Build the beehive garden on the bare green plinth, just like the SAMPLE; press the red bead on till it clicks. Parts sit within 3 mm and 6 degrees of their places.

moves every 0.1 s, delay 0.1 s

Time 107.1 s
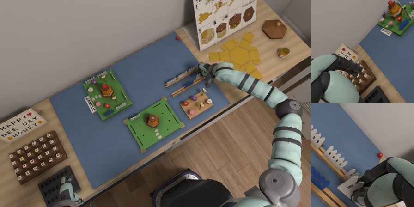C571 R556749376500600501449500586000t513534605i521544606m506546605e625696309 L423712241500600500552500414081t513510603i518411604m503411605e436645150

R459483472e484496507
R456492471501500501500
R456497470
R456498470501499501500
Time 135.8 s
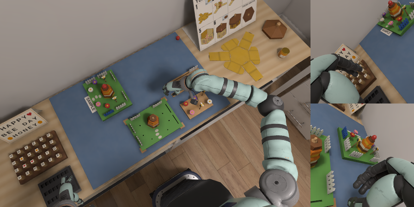C571 R517736346495600501404495528015t513525605i520552605m506553605e609698314 L423712241500600500552500414081t513510603i518411604m503411605e436645150

R529498538500518499500
R529498538500519499500
R528498538500519499500
R529498538500519499500
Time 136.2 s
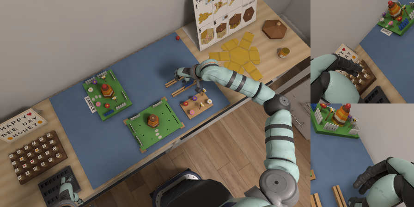C571 R530736364498600501416497554015t513525605i520552605m506553605e613695313 L423712241500600500552500414081t513510603i518411604m503411605e436645150

R529499537500518499500
R528502537500518499500
R527507537500518499500
R525519533500516499500
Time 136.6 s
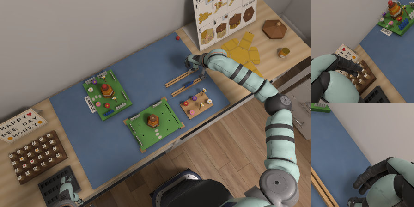C571 R542737381499600500434499575015t513525605i520552605m506553605e614694314 L423712241500600500552500414081t513510603i518411604m503411605e436645150

R521532527500514499500
R513538516501509499500e487515500
R505536506501504499500e489514499
R501521501
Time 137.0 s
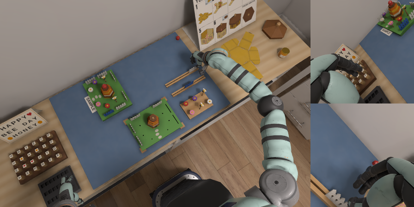C571 R550751391500600499448500586015t513525605i520552605m506553605e609698314 L423712241500600500552500414081t513510603i518411604m503411605e436645150

hold
hold
hold
hold
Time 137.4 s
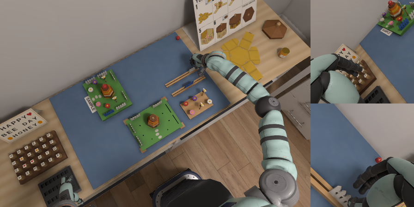C571 R550755391500600500449500586015t513525605i520552605m506553605e607700314 L423712241500600500552500414081t513510603i518411604m503411605e436645150

hold
R500506500t500501500
R500514501
R500516501
R501515500
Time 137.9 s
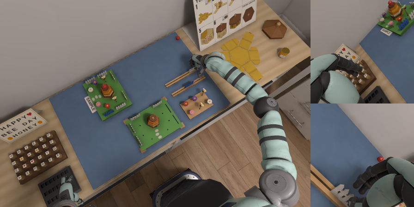C571 R550758392500600500449500586014t513526605i520552605m506553605e606702313 L423712241500600500552500414081t513510603i518411604m503411605e436645150

R500515499
R501514498
R501508498
R501502499
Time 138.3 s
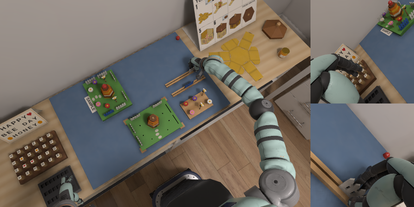C571 R550765392500600500449500586014t513526604i520552605m506553605e603706313 L423712241500600500552500414081t513510603i518411604m503411605e436645150

hold
hold
Rt500503500i500498500m500497500
Rt500505500i500496500m500494500
Ri500496500
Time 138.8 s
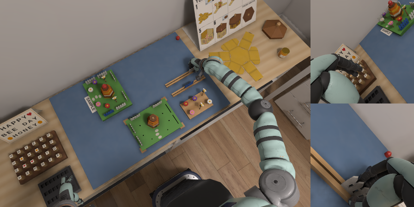C571 R550766392500600500449500586011t513528605i520551605m506551606e603706313 L423712241500600500552500414081t513510603i518411604m503411605e436645150

Rt499505500i500495500m500494500
Rt499505500i500495500m500494500
Rt500505500i500495500
Rt500501500i500496500m500498499
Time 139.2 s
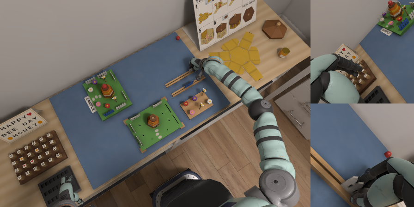C571 R550766392500600500449500586001t513532605i520546605m506545606e603706313 L423712241500600500552500414081t513510603i518411604m503411605e436645150

Rt501506498i499498499m499496498
Rt501512495i498497498m499494496
Rt502515494i498496498m499493496
R501496499i499495498
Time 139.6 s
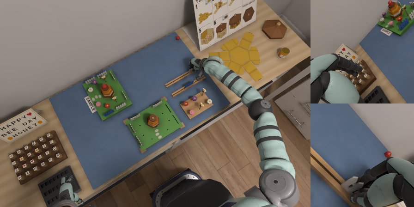C571 R550766392500600500449500586000t513534605i520545605m505545606e603706313 L423712241500600500552500414081t513510603i518411604m503411605e436645150

R500484498i499494498m499491496
R499471496500498500500t501513495
R495467489500492501500
R490470481500486501500
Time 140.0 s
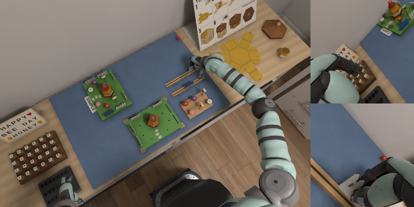C571 R549758391500600500446500584000t513534604i520545605m505544606e605704313 L423712241500600500552500414081t513510603i518411604m503411605e436645150

R487478478501483501500
R487487477500482501500
R487493477500482501500
R486496477500482501500
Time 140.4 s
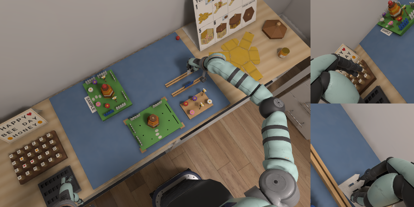C571 R544751381499600501427498568000t513534604i520545606m505544606e611701313 L423712241500600500552500414081t513510603i518411604m503411605e436645150

R486498477500482501500
R487498477500482501500
R487498477500482501500
R486499477500482501500
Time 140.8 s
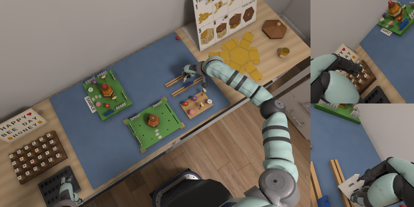C571 R537750372498600502411497545000t513534604i520545606m505544606e613702312 L423712241500600500552500414081t513510603i518411604m503411605e436645150

R487499478499482501500
R487499477499482500500e493502501
R487499477500482501500e492501502
R487498477500483501500t500513495i498493497m500493496e492504500
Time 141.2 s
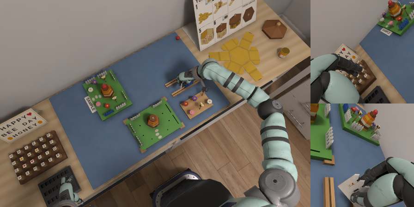C571 R531750362497600501402497519000t513534604i520545606m505544606e611704312 L423712241500600500552500414081t513510603i518411604m503411605e436645150

R487498478500483501500
R487499477499482501500
R487499477499482501500
R487499478500482501500
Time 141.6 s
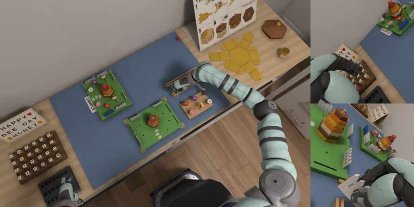C571 R525750352495600500400495491000t513534604i520545605m506544606e608706312 L423712241500600500552500414081t513510603i518411604m503411605e436645150

R487500478500483501500
R486501478500483500500
R487505478499482500500
R488510478499483501500
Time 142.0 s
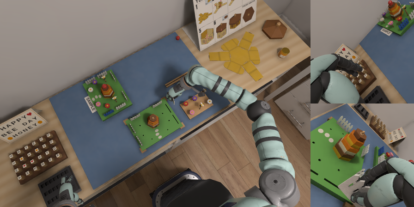C571 R518751342495600498407494465000t513534604i520545605m506544606e602708312 L423712241500600500552500414081t513510603i518411604m503411605e436645150

R490517483499487501500
R494522488500491500500
R498515494500495500500
R500504498
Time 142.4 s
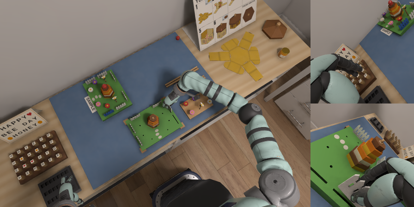C571 R514760336494600496415493448000t513534604i520545605m506544606e595713311 L423712241500600500552500414081t513510603i518411604m503411605e436645150

R501499499
hold
R501499499501500501500
R501500499503497504500
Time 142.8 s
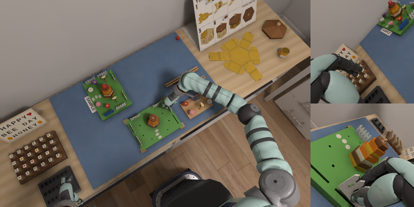C571 R514760336494600496415493448000t513534604i520545605m506544606e594713310 L423712241500600500552500414081t513510603i518411604m503411605e436645150

R501502499504494506500
R501503499503495504500
R501503499
R502501500
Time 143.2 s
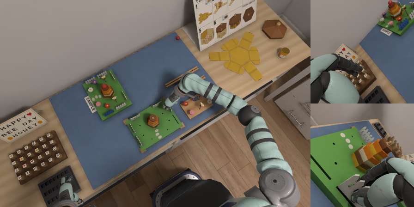C571 R514762336488599500419491442000t513534604i520545605m506544606e595715309 L423712241500600500552500414081t513510603i518411604m503411605e436645150

R504500501
R503500499
R501500497
R500501498497500499500
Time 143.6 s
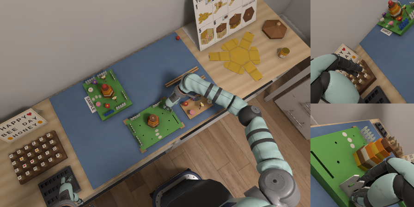C571 R514763336488599500419491442000t513534604i520545605m506544606e596716309 L423712241500600500552500414081t513510603i518411604m503411605e436645150

R499501500495500497500
R499500500496500497500
hold
hold
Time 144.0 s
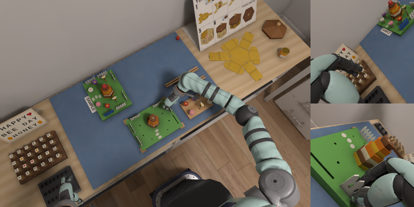C571 R514764336492600495419490443000t512534604i520545605m506544606e592715309 L423712241500600500552500414081t513510603i518411604m503411605e436645150

hold
R501502500
R501505500
R501503499
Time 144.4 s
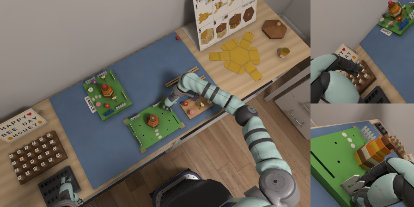C571 R514765336492600495419490443000t512534604i520545605m506544606e592715309 L423712241500600500552500414081t513510603i518411604m503411605e436645150

hold
hold
hold
hold
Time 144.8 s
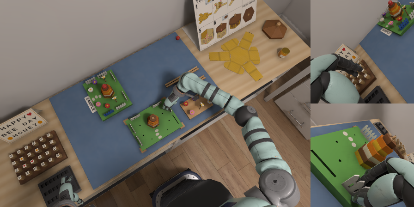C571 R514765336492600495419490443000t512534604i520545605m506544606e592716309 L423712241500600500552500414081t513510603i518411604m503411605e436645150

hold
hold
Rt500510496i499496498m499494497
Rt500503499i500498499m500498499
Rt500499500i500501500m500501500
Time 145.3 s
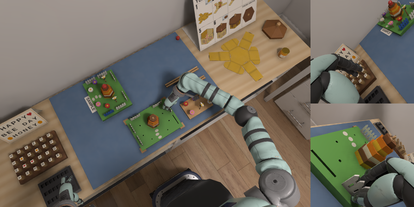C571 R514765336492600495419490443000t512534604i520545605m506544606e592716309 L423712241500600500552500414081t513510603i518411604m503411605e436645150

Rt500499500i500501500m500501500
Rt500498500i500502500m500502500
Rt500497500i500502500m500502500
Rt500493500i500506500m500507499
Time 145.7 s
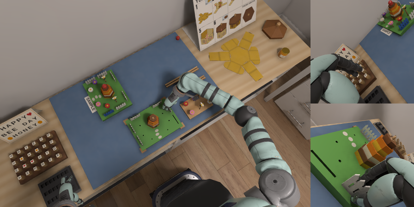C571 R514765336492600495419490443002t512533604i520547605m506546606e592716309 L423712241500600500552500414081t513510603i518411604m503411605e436645150

Rt500491500
Rt500491500
Rt500492501i500501500
R501497500
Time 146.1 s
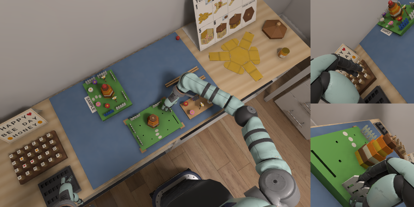C571 R514765336492600495419490443013t512527604i520552605m506552605e592716309 L423712241500600500552500414081t513510603i518411604m503411605e436645150

R500488500t500501500
R501477499t500504500
R503471501500503500500m499500500
R506470504500507500500
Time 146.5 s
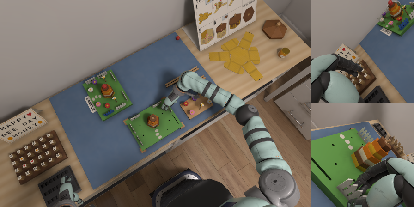C571 R514760336492600495418490443017t512524604i520552605m506553605e593714310 L423712241500600500552500414081t513510603i518411604m503411605e436645150

R508477507500512500500
R510485510500516500500e519490503
R512490511500517499500e520492502
R512493511500517499500e518495500
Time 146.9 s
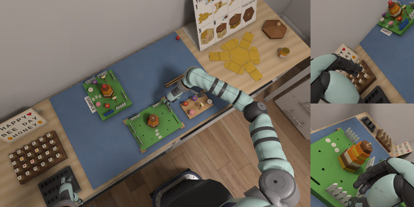C571 R517751339491600497410491458014t512526604i520552605m505553605e600709312 L423712241500600500552500414081t513510603i518411604m503411605e436645150

R512494511500517499500
R511494511501518499500
R511496511501518499500
R511497511500517499500
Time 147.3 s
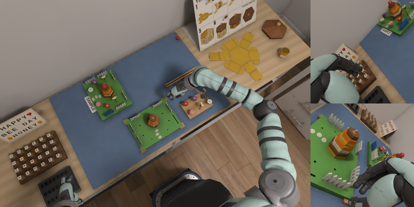C571 R522748345493600500402493484014t512526604i520552605m505553605e609706312 L423712241500600500552500414081t513510603i518411604m503411605e436645150

R511497511500517500500
R512498511500517499500
R512498511500517499500
R511497511500518499500
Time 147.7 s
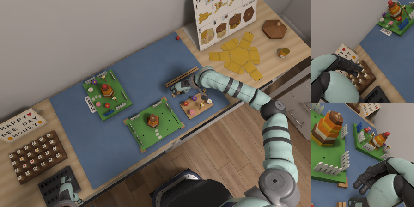C571 R527748350495600501401494511014t512526604i520552605m505553605e615704311 L423712241500600500552500414081t513510603i518411604m503411605e436645150

R511497511500518499500
R511497510500517499500
R511498511500517499500
R511498511499517499500
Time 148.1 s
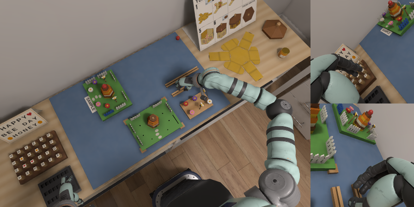C571 R532747355497600502407496537014t512526604i520552605m505553605e619701311 L423712241500600500552500414081t513510603i518411604m503411605e436645150

R512498511499518499500
R511499511500518499500
R511500511500517499500
R511501511500517499500
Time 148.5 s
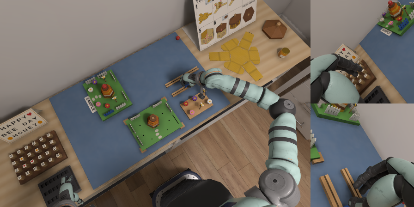C571 R536747361498600501421498561014t512526604i520552605m505553605e620699310 L423712241500600500552500414081t513510603i518411604m503411605e436645150

R511503511500518499500
R511506511499517499500
R509512509499514500500
R507517506500511500500
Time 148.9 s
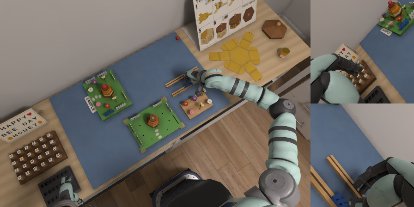C571 R541749366500600500440500580014t512526604i520552605m505553605e620699311 L423712241500600500552500414081t513510603i518411604m503411605e436645150

R504511503
R502503500500502500500
hold
R500498499
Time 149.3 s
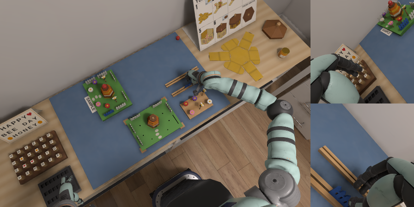C571 R543755368500600500449500586014t512526604i520552605m505553605e619702310 L423712241500600500552500414081t513510603i518411604m503411605e436645150

R500499499
R500506500m500499500
R501513501
R501516501
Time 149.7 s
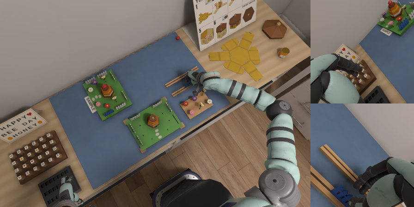C571 R543757368500600500449500586014t512526604i520552605m505553605e619702310 L423712241500600500552500414081t513510603i518411604m503411605e436645150

R501516500
R500516499
R501514499
R501507499
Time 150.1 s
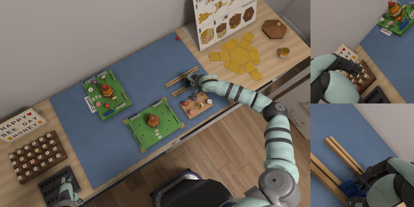C571 R543765368500600500449500586014t512526605i520552605m505552605e617707309 L423712241500600500552500414081t513510603i518411604m503411605e436645150

hold
R500499499
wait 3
Rt500505500i500495500m500495500
hold
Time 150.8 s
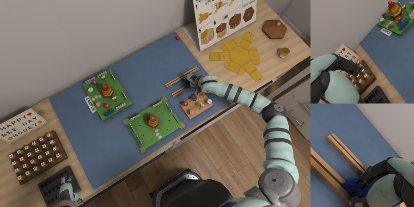C571 R543766368500600500449500586014t512526605i520552605m505552605e617708309 L423712241500600500552500414081t513510603i518411604m503411605e436645150

Rt500505500i500495500m500495500
Rt500505500i500495500m500495500
Rt500505500i500495500m500495500
Rt500505500i500495500m500495500
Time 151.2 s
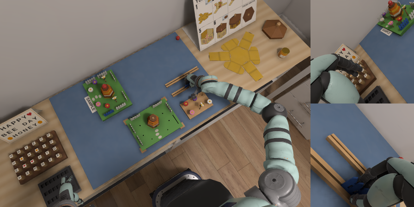C571 R543766368500600500449500586003t512531605i520547606m505546605e617708309 L423712241500600500552500414081t513510603i518411604m503411605e436645150

Rt501504499i499498499m500499499
R501499499t501509496i499497498m500497497
Rt502514494i498495497m500495496
hold
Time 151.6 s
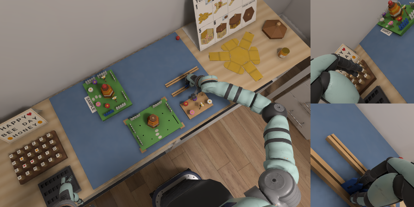C571 R543766368500600500449500586000t513533605i520545606m505545605e617708309 L423712241500600500552500414081t513510603i518411604m503411605e436645150

R501491499t501513495i498493497m499493497
R501477499
R500463498500498500500
R499453495500496500500
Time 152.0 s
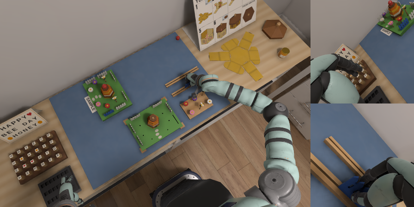C571 R543762368500600500449500586000t512534604i519545605m505545605e618706310 L423712241500600500552500414081t513510603i518411604m503411605e436645150

R497453490500492500500
R494462485500487500500
R493473482500483500500
R493483480500482501500e505490500
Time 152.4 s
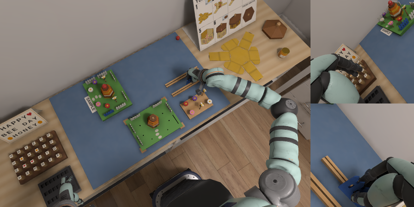C571 R541744364500600501438499579000t512534604i519545605m505545605e621697311 L423712241500600500552500414081t513510603i518411604m503411605e436645150

R493489480500482501500
R493493480500481501500
R493495481500481501500
R493497481500482501500
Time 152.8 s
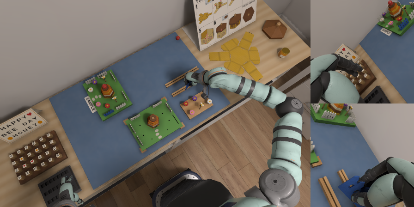C571 R538739357499600501421499561000t512534604i519545605m505545605e624694310 L423712241500600500552500414081t513510603i518411604m503411605e436645150

R493499480500482501500
R492499480500482501500
R492498480500482501500
R493498480500482501500
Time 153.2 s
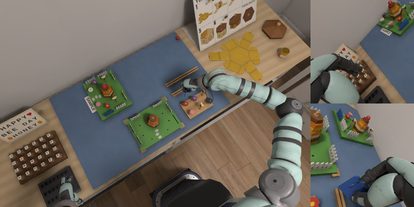C571 R534738348497600501406497534000t512534604i519545605m505545605e624695310 L423712241500600500552500414081t513510603i518411604m503411605e436645150

R493499480499482501500
R493499481499482501500
R493499481500482501500
R493499481500482501500
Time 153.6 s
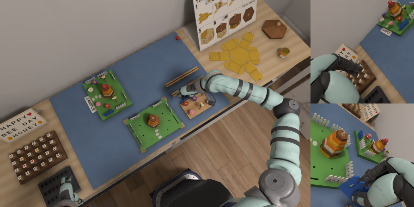C571 R531738339496600500400496506000t512534604i519545605m505545605e622697310 L423712241500600500552500414081t513510603i518411604m503411605e436645150

R493501480499482501500
R493503480499482501500
R493506481499482500500
R493509481500482500500
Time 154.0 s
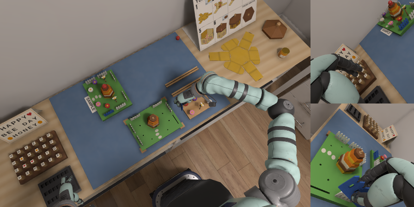C571 R527739331494600498403494478000t512534604i519545605m505545605e619700311 L423712241500600500552500414081t513510603i518411604m503411605e436645150

R493517481500483501500
R494529482499484501500
R496536486499488500500
R498536493500494500500
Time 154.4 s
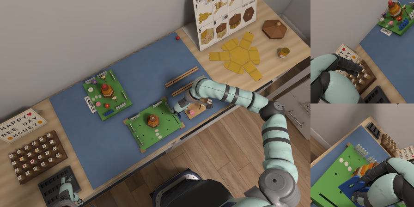C571 R524746323494600497411494456000t512534604i519545605m505545605e613707311 L423712241500600500552500414081t513510603i518411604m503411605e436645150

R500527497
R501511499
R501501499
hold
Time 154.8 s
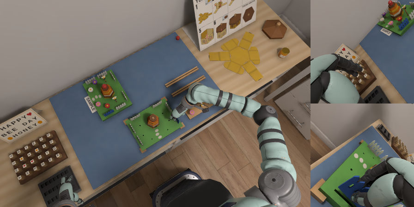C571 R523760321495600496415493448000t512534604i519545605m505545605e611714309 L423712241500600500552500414081t513510603i518411604m503411605e436645150

hold
R501501499504498502500
R501503498507497504500
R501503498
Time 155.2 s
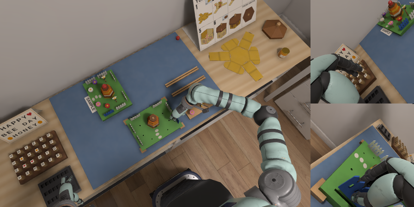C571 R523760321494600498415494447000t512534604i519545605m505545605e611714308 L423712241500600500552500414081t513510603i518411604m503411605e436645150

R501502500501499501500t500512495i499494498m500493496
R502501501
R504500501
R503500499
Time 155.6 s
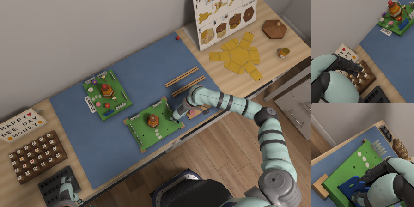C571 R523762321491600502417494445000t512534604i519545605m505545605e612715307 L423712241500600500552500414081t513510603i518411604m503411605e436645150

R501501497
R500501498497500498500
R499501500495500497500
R499500500496500498500
